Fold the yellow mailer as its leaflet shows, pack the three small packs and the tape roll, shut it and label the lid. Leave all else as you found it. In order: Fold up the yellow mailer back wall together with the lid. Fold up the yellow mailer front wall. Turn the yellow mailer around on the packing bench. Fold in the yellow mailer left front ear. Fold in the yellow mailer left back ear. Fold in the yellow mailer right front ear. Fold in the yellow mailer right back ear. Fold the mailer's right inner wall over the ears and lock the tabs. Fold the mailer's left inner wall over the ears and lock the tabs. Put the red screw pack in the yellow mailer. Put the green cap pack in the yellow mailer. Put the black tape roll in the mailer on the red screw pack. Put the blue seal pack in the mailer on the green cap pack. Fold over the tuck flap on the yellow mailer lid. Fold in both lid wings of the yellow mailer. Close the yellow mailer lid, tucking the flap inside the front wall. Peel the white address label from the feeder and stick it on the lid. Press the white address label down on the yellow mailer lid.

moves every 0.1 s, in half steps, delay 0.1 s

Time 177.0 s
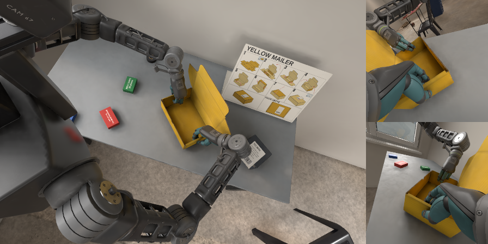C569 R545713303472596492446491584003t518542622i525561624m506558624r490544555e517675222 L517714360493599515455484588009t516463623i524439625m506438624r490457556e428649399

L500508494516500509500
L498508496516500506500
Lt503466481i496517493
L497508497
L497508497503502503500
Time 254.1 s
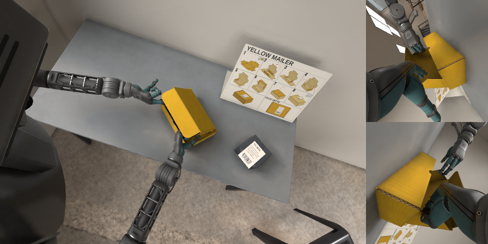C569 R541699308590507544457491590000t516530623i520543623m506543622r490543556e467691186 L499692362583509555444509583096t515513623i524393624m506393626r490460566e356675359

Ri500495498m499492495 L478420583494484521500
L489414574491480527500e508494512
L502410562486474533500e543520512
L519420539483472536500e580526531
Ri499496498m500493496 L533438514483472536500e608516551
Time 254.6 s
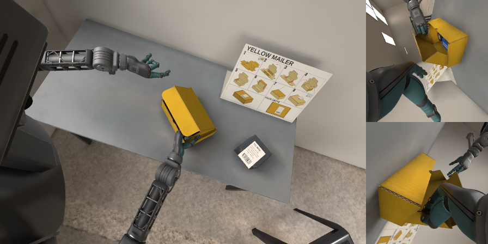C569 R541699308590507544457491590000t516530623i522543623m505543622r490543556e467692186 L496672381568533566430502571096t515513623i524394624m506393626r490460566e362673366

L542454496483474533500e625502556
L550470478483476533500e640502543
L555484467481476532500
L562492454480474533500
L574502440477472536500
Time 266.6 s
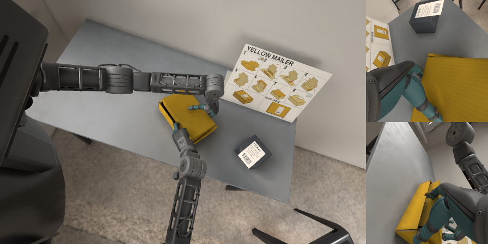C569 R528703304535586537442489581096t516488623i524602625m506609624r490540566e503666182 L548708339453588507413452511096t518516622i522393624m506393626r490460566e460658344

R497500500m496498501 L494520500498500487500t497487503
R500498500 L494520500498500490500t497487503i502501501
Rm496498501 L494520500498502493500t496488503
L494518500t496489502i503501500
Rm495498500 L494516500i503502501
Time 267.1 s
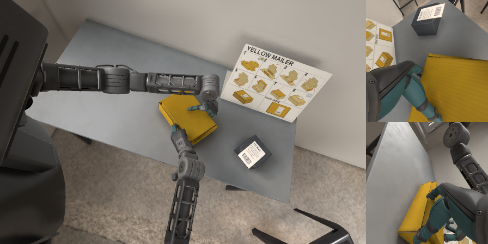C569 R526704303535586537442488581096t516488623i524602625m507607625r490540566e502667181 L548709339458591506410458511096t518516622i522394624m506393626r490460566e457661345

R504496501
L493516499500502497500t495490502i503502501
Lt494491501i503503501
L496514499
Rm495499501 Lt494492501
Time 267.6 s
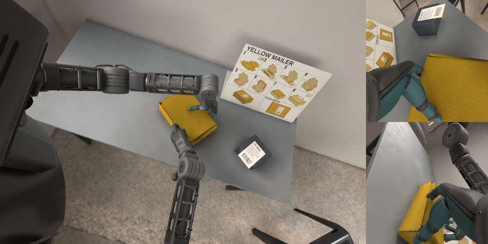C569 R527703303535586538442488581096t516488623i524603625m504606625r490540566e502667181 L547710339459591506410459511096t515511623i523393624m506393626r490460566e457662346

Rm499499500 Lt495495500i503503501
Rm503500500 Lt497497500i503503501
Rm504501500 Lt497497500
Lt497496501
Li502503501
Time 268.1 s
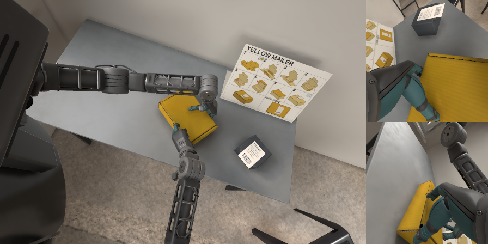C569 R527703304535586538443487582096t516488623i524603625m506606625r490540566e502667181 L548710339460591506409459511096t514511622i525394624m506393626r490460566e456662346

Lt498496501
Li501503501
hold
hold
Lt499496501
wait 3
Li501504501
hold
Lt500497500i501505501
Li500506502
Li500507502
Lt500496501i500508502
Li500509502
Li501509503
Li501510503
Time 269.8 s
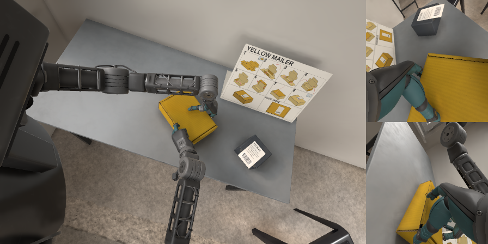C569 R527703304535586537443487582096t516488623i524603625m506607625r490540566e502667181 L548710339460591506409459511096t515512622i523396624m506393626r490460566e456662346

Li501511503
R496500499 Li500510502
R481496488
R462494473500498500500 Li500508502
R452492464 L494512500498500493500
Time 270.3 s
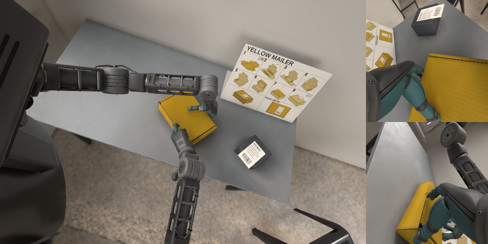C569 R525702302535586538443488581096t516488623i524604625m506607625r490540566e501666178 L548710339460591506409459512096t515512622i524399626m506393626r490460566e456662346

R453490465 L497518500497498486500
R468494479 L497516500498498487500
Li500504500
R499500499 L494514500i500502500
Li500500499
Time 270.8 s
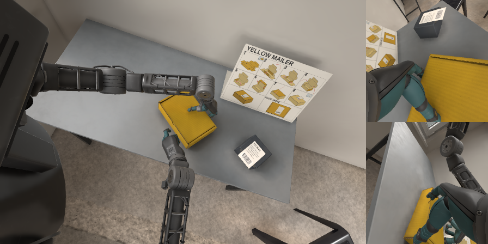C569 R518701296535586538443488581096t516488623i524604625m506607625r490540566e499666173 L548711339466594505407465511096t515514622i523404627m506393626r490460566e454665347

Li500501500
hold
Li500501501
R497502497
hold
Li500501500
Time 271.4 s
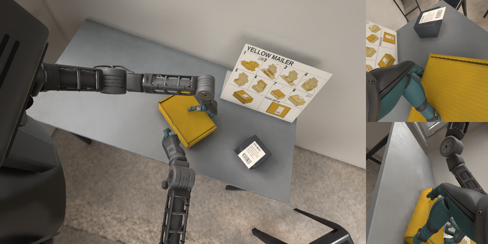C569 R518701296535586538443488581096t516488623i524604625m506607625r490540566e499666172 L548711339465594505407465511096t515513622i523403627m506393626r490460566e454665347

hold
Li500499499
hold
hold
Li501496500
Li501493499
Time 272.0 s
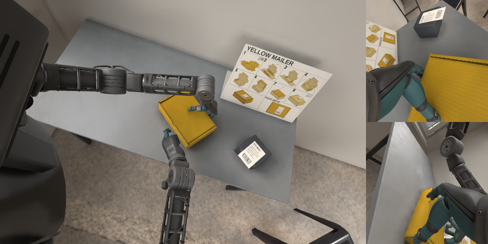C569 R518701296535586538443488581096t516488623i524604625m506607625r490540566e499666172 L548711339465594505407465511096t515513622i523402626m506393626r490460566e454665347

hold
Li500497499
hold
hold
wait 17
Rt499510502i500495501m500494500 L502508504502502510500t500486504i500505501m500506500
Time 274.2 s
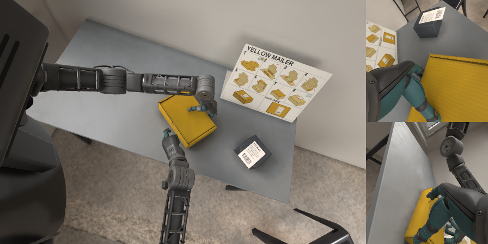C569 R518701296535586538443488581096t516488623i524604625m506607625r490540566e499666172 L548711339465594505407465511096t515513622i524394624m506393626r490460566e454665347

Rt499518502i500488501m500488500 L506498508504502522500t500479503i500512501m500512500
Ri500490500m500489500 L510472510504502522500i500513501m500511500
Rt500512500m500489500 L513444509502502515500t499485501i500503501m500511500
R499500501t500504500i500494499m500488500 L512420508500502508500t500491500i500495500m500511500
Rt500505500i500491500m500489500 L509414505t500491500m500512500
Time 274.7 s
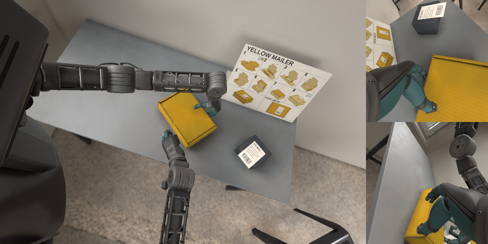C569 R517701296535586538443488581068t515508625i523591626m506590626r490540566e499666172 L550701341450587507414450512071t515492625i524403626m506410626r490460566e464652343

Rt501512499i500496500m500497499r500500499 L506442503t500491499m500512499
Rt500503500i500498500m500497500r500500501 L501478501t500491500m500512500
Rt501508499i500495499m500493499r500500499 Lt500502500i500501500m500501500
Rt501520497i499486499m500486498r500500497 Lt501486498i500511501m500506498r500500499
Rt500497500i500498500m501500500r500500501 Lt500498500i500504500m500504500r500500501
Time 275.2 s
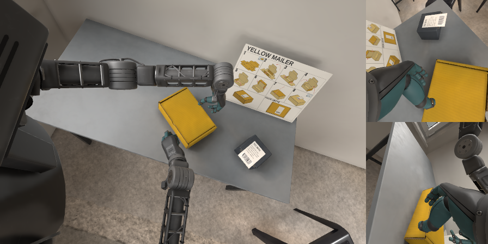C569 R517701296535586538443488581042t516521624i523579625m506577624r490540565e499666172 L550694341450587507414450512054t515482624i524403626m506423625r490460566e465649344

Rm500505501r500500502 Lt500498500i500510499r500500501
R501500501r500500502 Lt499502500i500508499
Li500510500
Rm500501500 Lt500499500i500512500r500500499
Li500512500
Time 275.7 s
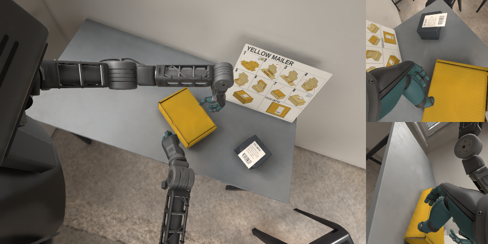C569 R517701296535586538443487581055t515512624i523582625m506582625r490540566e499666173 L550694341450587507414450512041t515479624i524418626m506427625r490460567e465649344

Lt501497500i500501500m500503499
Lt502480495i499506499m500510497r500500498
Lt500497500i500503500m500502500r500500501
R502498504504500501500e504494498 Lt500491498i500510499m500504499r500500498
R502494510507502504500e507492498 Lt499512502i501501500m500494501r500500501
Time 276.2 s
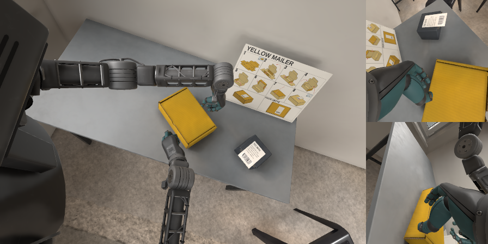C569 R517701297534586539443486581056t515512624i523582625m506582625r490540566e500665173 L550694341450587507414450512024t516469623i523428625m506432624r490460565e465649344

R505488515513504507500e506492500 Lm500495501
R507482522520506508500e504494498
R512476528526508510500e504492498
R521472530532512513500e507492498
R529466530536516514500e507490498
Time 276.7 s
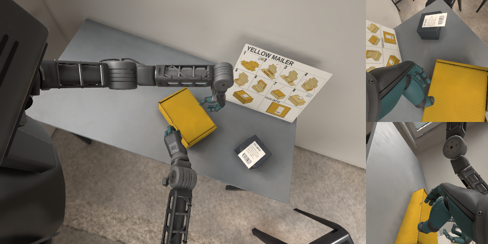C569 R520695303531579553450466580056t515512624i523582625m506582625r490540566e501663172 L550694341450587507414450512036t515479624i524428625m506428625r490460566e465649344

R541462527536522514500e508490497
R553456522539528514500e508486497
R567458513540532515500e508486497
R581458504540538515500e508486497
R595462492537544513500e507488498
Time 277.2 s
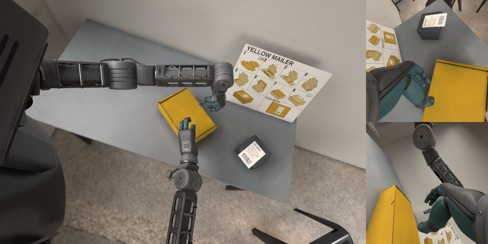C569 R535684309537563569477435572056t515512624i523582625m506582625r490540566e503660172 L550694341451587507414450512036t515479624i524428625m506428625r490460566e465649344

R602466478536548511500e507488498
R610474463534552510500e507486495
R611482450530554509500e508486497
R608486439526554507500e508486497
R601494430520554508500e506488497
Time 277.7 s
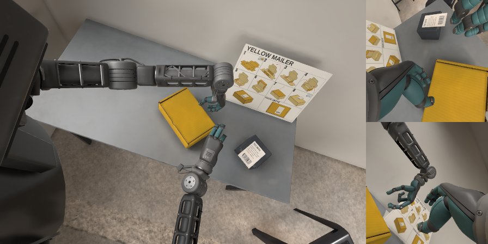C569 R564677298562548562513416552056t515512624i523582625m506582625r490540566e505656171 L550694341450587507414450512036t515479624i524428625m506428625r490460566e465649344

R591500426516552506500e506488497
R578504428513548504500e504490498
R565506432509542502500e504492498
R551506439506534503500e504494498
R539506449504528501500e503494497
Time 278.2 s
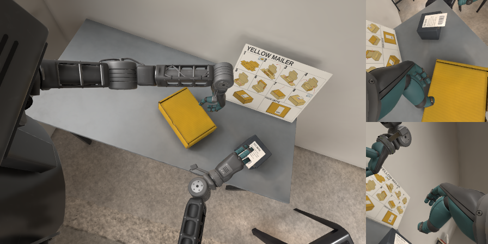C569 R584678279581545538534412533056t515512624i523582625m506582625r490540566e507653170 L550694341450587507414450512036t515479624i524428625m506428625r490460566e465649344

R525504464504520501500e503496500
R512502481501512501500
hold
hold
hold
